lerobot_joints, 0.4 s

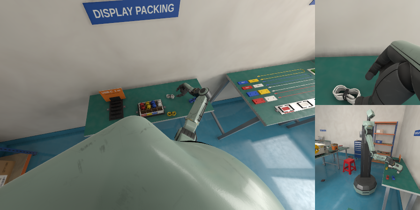R joints -25 26 73 48 -77 -16, 542 433 856, -47 40 -79, 62 79 3, 24, tips 19 26 149, 19 86 150, 8 52 89, -14 48 80. Torso joints 632. Base. Head 56 59. Camera 68 57 1597, 29 43 -85, 83 -56 0
{"j1.pos": -24.9, "j2.pos": 26.5, "j3.pos": 73.3, "j4.pos": 47.7, "j5.pos": -77.1, "j6.pos": -15.8, "grip.pos": 21, "thumb_x.pos": 19.3, "thumb_y.pos": 25.6, "thumb_z.pos": 148.7, "index_x.pos": 19.5, "index_y.pos": 86.1, "index_z.pos": 149.7, "middle_x.pos": 7.6, "middle_y.pos": 52.1, "middle_z.pos": 89.2, "ring_x.pos": -13.5, "ring_y.pos": 48.4, "ring_z.pos": 79.9, "t1.pos": 632.3, "forward.pos": 0.0, "left.pos": 0.0, "turn_left.pos": 0.0, "pan.pos": 55.7, "tilt.pos": 58.7}

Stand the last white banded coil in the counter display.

{"j1.pos": -25.6, "j2.pos": 26.1, "j3.pos": 72.3, "j4.pos": 47.8, "j5.pos": -75.7, "j6.pos": -16.4, "grip.pos": 21, "thumb_x.pos": 19.6, "thumb_y.pos": 26.0, "thumb_z.pos": 148.6, "index_x.pos": 19.1, "index_y.pos": 86.2, "index_z.pos": 149.6, "middle_x.pos": 7.5, "middle_y.pos": 52.0, "middle_z.pos": 89.0, "ring_x.pos": -13.5, "ring_y.pos": 48.4, "ring_z.pos": 80.0, "t1.pos": 632.3, "forward.pos": -0.1, "left.pos": 0.0, "turn_left.pos": 0.0, "pan.pos": 55.6, "tilt.pos": 58.7}
